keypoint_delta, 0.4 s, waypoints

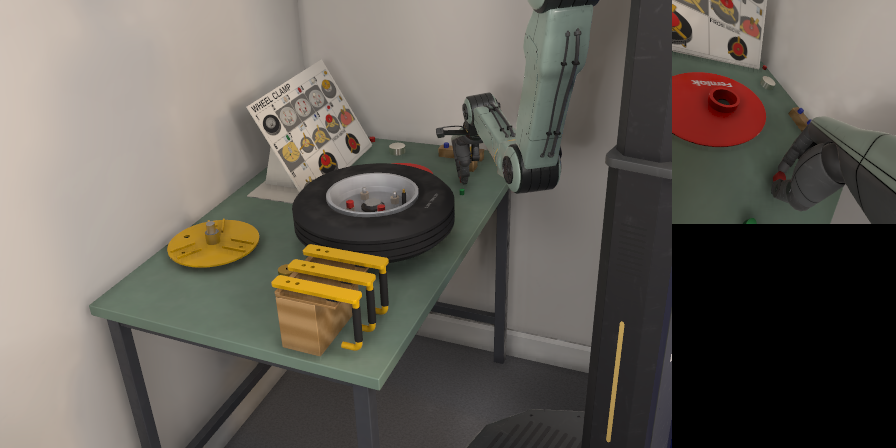R 272 882 1868, 0 100 0, -4 0 100, 4, tips 19 40 149, 21 72 150, 8 54 76, -14 52 68. Base. Camera 1647, -4 47 88, 100 8 0

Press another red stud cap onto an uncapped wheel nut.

R496458496503500503502500494t501507498i501493498m500500500r500500500 B500500500
